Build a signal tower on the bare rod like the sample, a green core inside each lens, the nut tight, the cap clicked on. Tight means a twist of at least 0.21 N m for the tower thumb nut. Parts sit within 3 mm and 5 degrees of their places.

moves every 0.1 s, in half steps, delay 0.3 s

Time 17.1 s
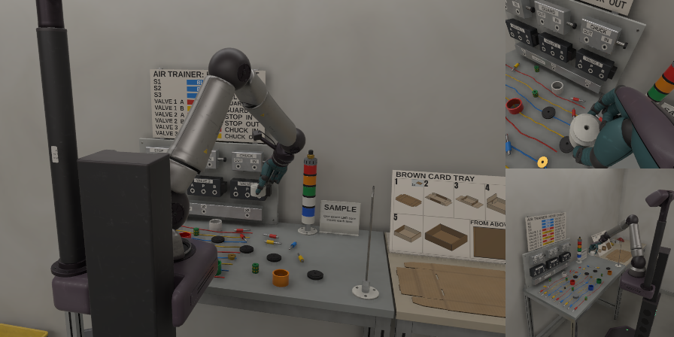C514 R509599592458590506512499599031t515514625i515575626m506544569r490541561l479540555e482505506

R607432410500530500500
R607432410500530500500
R610432410498528501500
R609434411498528501500
R610436410500526500500
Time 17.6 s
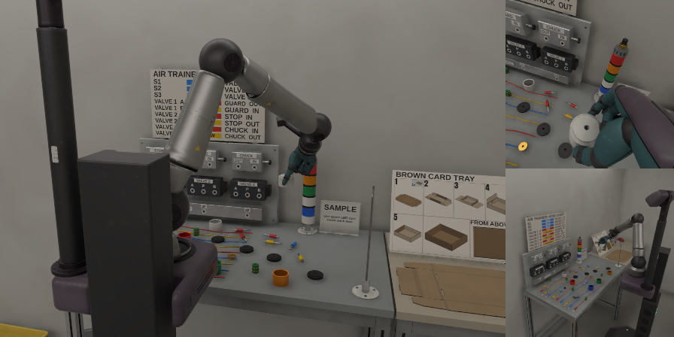C514 R529587576460591514531499595031t515514625i515575626m506544569r490541561l479540555e479502497

R609438408500526500500
R611440407500524500500
R612446406500522500500
R613452408500520500500
R615462407500518500500
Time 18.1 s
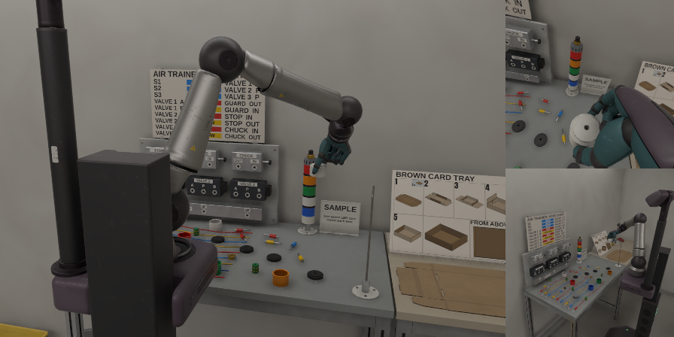C514 R553573558463590521550500587031t515514625i515575626m506544569r490541561l479540555e481502494

R615474407500518500500
R613494408
R605514414500508500500
R582532433
R553542454
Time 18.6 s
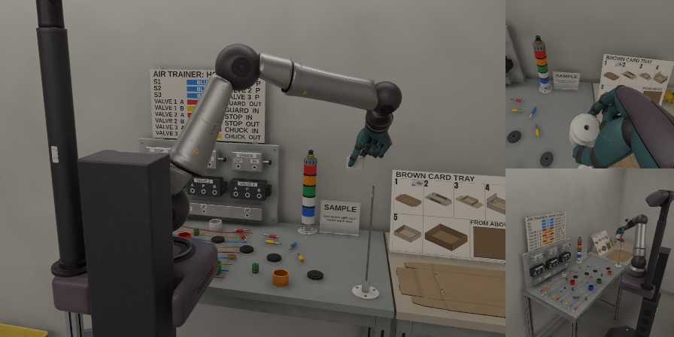C514 R576567540466590526560500580031t515514625i515575626m506544569r490541561l479540555e493508491

R525534477
hold
hold
hold
hold
